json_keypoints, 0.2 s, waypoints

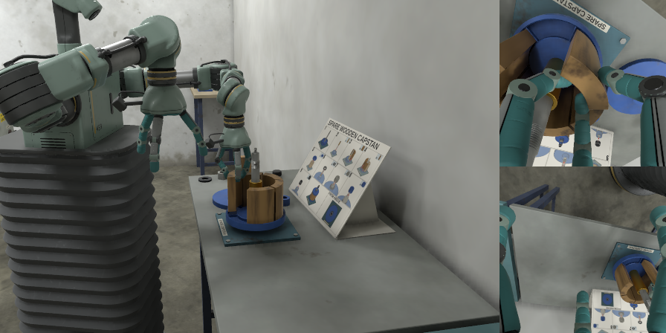R 384 -320 327, 0 0 -100, 0 100 0, 142, tips 0 -82 147, 71 41 147, -71 41 147. L 477 43 161, 2 1 -100, -97 24 -2, 28, tips 0 27 147, 16 -11 147, -17 -10 147. Base. Camera 678 -1242 599, -12 95 -30, 99 12 0
{"right": {"points": [384.0, -320.0, 447.0, 383.6, -400.8, 326.8, 383.8, -238.7, 327.2], "thumb": [0.0, -81.8, 146.7], "index": [70.7, 40.8, 146.7], "middle": [-70.7, 40.8, 146.7]}, "left": {"points": [474.8, 42.6, 281.2, 454.0, 49.1, 160.8, 500.6, 37.8, 161.7], "thumb": [0.0, 26.8, 146.6], "index": [16.0, -10.8, 146.9], "middle": [-16.9, -10.4, 146.7]}, "base": [0.0, 0.0, 0.000]}

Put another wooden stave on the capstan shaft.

{"right": {"points": [383.7, -319.7, 447.1, 383.3, -400.6, 327.1, 383.5, -238.5, 327.2]}, "left": {"points": [475.2, 43.7, 277.9, 461.4, 47.5, 157.6, 493.8, 39.6, 158.3], "thumb": [0.0, 8.8, 138.8], "index": [15.3, 1.7, 144.1], "middle": [-16.7, 1.0, 144.0]}, "base": [0.0, 0.2, 0.000]}
